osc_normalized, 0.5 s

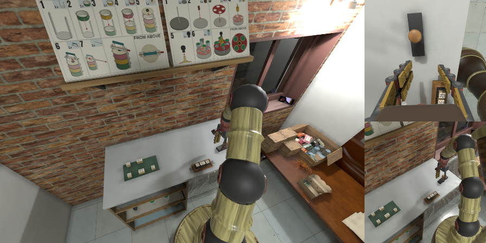R 431 -440 106, 0 1 -100, -99 17 0, 60. Camera 45 140 953, 60 -40 -69, -55 -83 0

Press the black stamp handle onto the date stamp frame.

[0.053, -0.432, -0.015, -0.002, 0.000, 0.042, 0.09]
